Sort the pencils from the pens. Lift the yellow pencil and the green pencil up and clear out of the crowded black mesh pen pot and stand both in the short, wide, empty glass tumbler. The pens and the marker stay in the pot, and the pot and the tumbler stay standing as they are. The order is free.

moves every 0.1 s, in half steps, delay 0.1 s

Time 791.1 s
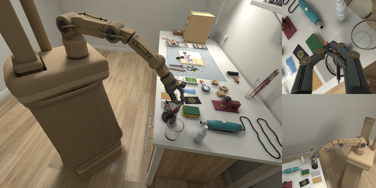C542 R557613368561575476435531431000t500494623i510508624m490502623e477549400

hold
hold
R500494502
R500484502
R502476500
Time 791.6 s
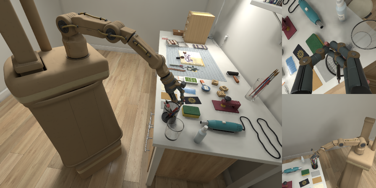C542 R557613368561575476435531431000t500494623i510508624m490502623e477548400

R502472500
R500482502
hold
hold
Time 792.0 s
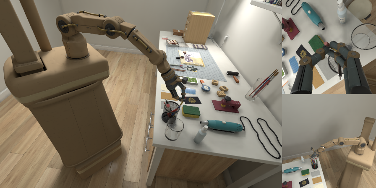C542 R557608368561575476435531431000t500494623i510508624m490502623e477544400

R500476500
R500448500500502500500
R502428502500510502500
R502416504498518504500
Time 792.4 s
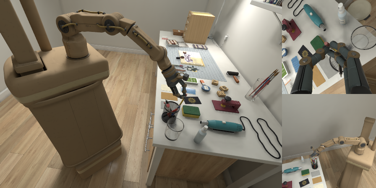C542 R557602368561575475434531431000t500494623i510508624m490502623e476539400

R502406504496524502500
R500402502496530500500
R490412481498530496500
R477430453503526492500
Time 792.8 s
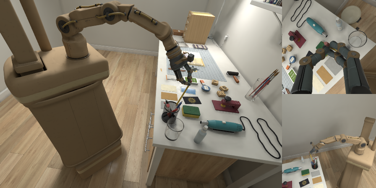C542 R556579368554575462421529446000t500494623i510508624m490502623e475530405

R461460428512524485500
R451490412518522480500
R449510412518520480500
R454522421516516482500
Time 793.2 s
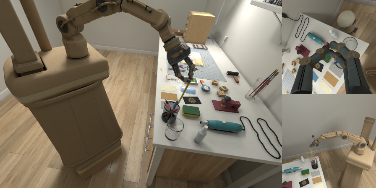C542 R549572354555573459417541462000t500494623i510508624m490502623e470523399

R463528434514514483500
R469530447514512485500
R474530457511508487500
R478532463511506489500
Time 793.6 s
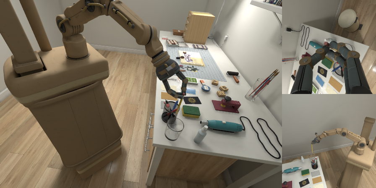C542 R539578337561570462421557478000t500494623i510508624m490502623e464524389

R483534472509506491500
R486532480509506491500
R491526489507506493500
R494520495505504494500
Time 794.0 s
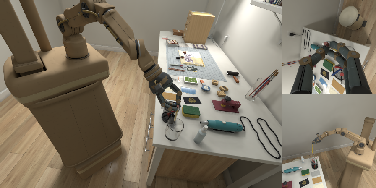C542 R535586331565568465425564485000t500494623i510508624m490502623e462528385

R498510500
hold
hold
Rt500503498
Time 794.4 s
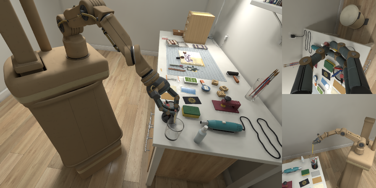C542 R535588330565567465426566487000t500494623i510508624m490502623e462528384

hold
hold
R504500504
hold
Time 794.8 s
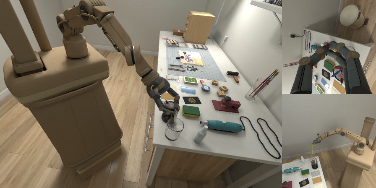C542 R535588331565567465426566487000t500493622i510508624m490502622e462528384

hold
hold
R500508502502500498500
R500518502504502496500
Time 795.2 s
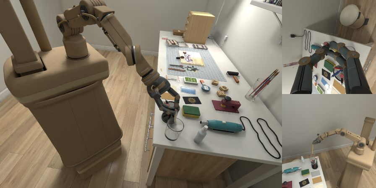C542 R535588331566567465426566488000t500493622i510508624m490502622e462529384

R500526504505504494500
R500530504505504494500
R500534504505504494500
R499534506505504494500
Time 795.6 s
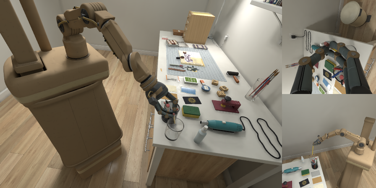C542 R535594331567566466428569492000t500493622i510508624m490502622e463531383

R499536506504504496500
R501538506504504496500
R505546511505504494500
R507552513505504494500
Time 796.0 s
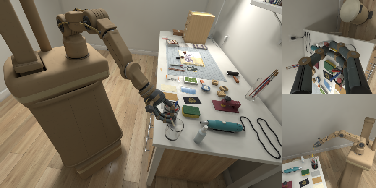C542 R535604333569564466431573497000t500493622i510508624m490502622e464537382

R509554513502502496500
R511554513
R511544513
R507530511
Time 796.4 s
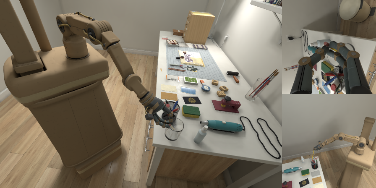C542 R537615335570563466432574499000t500493622i510508624m490502622e466546382

R503516506
hold
hold
hold
Rt500502500i500497499m500499500
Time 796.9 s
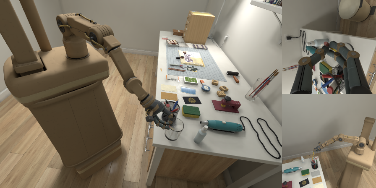C542 R537617336570563466432574499000t500493622i510508624m490502622e467548383

Rt500499500i500499500m500499500
Ri500501500m500501500
Rt500499500i500502500m500502500
Rt500498500i500503500m500503500
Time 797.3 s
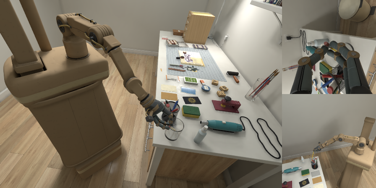C542 R537617336570563466432574499000t500492623i510509624m490502623e467548383

Rt500497500i500503500m500504500
Rt500494499i500505499m500509500
Ri500503499m500509500
Rt500497500m500507501
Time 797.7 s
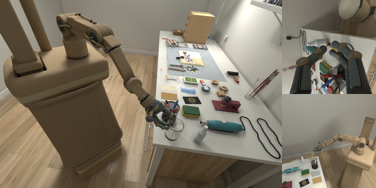C542 R537617336570563466432574499010t500487622i510513623m490509622e467548383

hold
hold
hold
R494480499t500495500i500505500m500506500
R488460497502500500500t500491500i500509500m500510500
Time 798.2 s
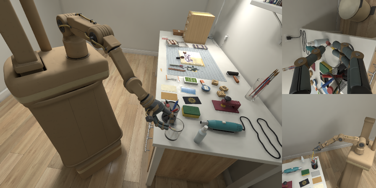C542 R537617336570563466432574499013t500486622i510514623m490513623e467548383

R487450509506498499500
R488450523510494501500
R491458533514492503500
R492470537516492506500
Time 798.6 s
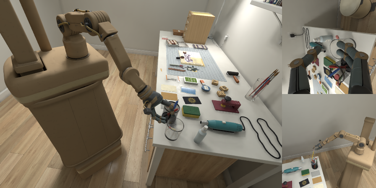C542 R534606338570565472432574501030t500477622i510522623m490522623e464537382

R495480546517492508500
R495486552517494510500
R494492554517496512500
R496498554515496514500
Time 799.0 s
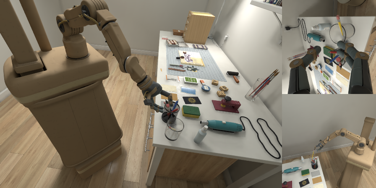C542 R532602350566573485427568507031t500477622i510523623m490523623e463527386

R497504548510498515500
R500508542509500515500
R500510538509502515500
R502512534507502515500
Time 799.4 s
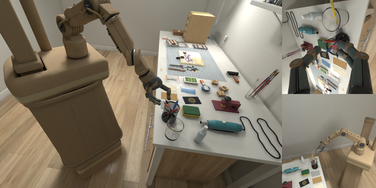C542 R532603359559580490420560511031t500477622i510523623m490523623e464525389

R505514529505502513500
R505516525503504512500
R504514517501504510500
R505510511499504506500
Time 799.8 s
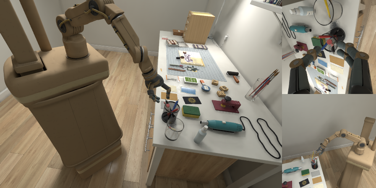C542 R532606365550586491415551515031t500477622i510523623m490523623e467526392

R503506506500502504500
hold
hold
hold
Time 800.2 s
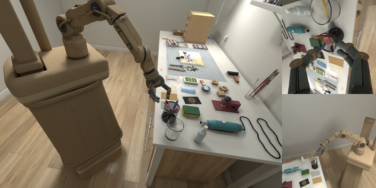C542 R532607365548587490414549516031t500477622i510523623m490523623e468527393

R507514507498496500500t500506500i500495500m500495500
R515530512494492501500
R519534514496492502500t500501500i500499500m500499500
R517532514498494500500t500504499i500496499m500496499
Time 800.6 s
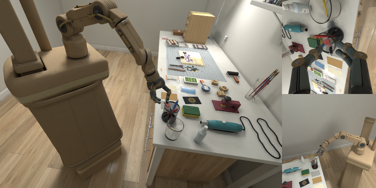C542 R534612367548587490413549511023t500481622i510519623m490519623e470529394

R511526511t500501500i500498500m500498500
R507518507t500504499i500497499m500497499
Rt500503499m500498499
Rt500499500i500499500m500499500
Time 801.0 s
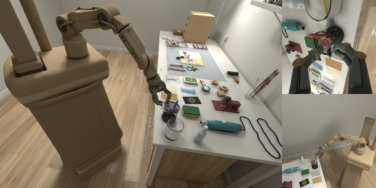C542 R537617369548587491413549509019t500483622i510517623m490517623e472534394

R502500502i500500501m500500501
hold
Rt500502500i500498500m500498500
Rt500504500i500495500m500495500
R500500500t500504500i500495500m500495500
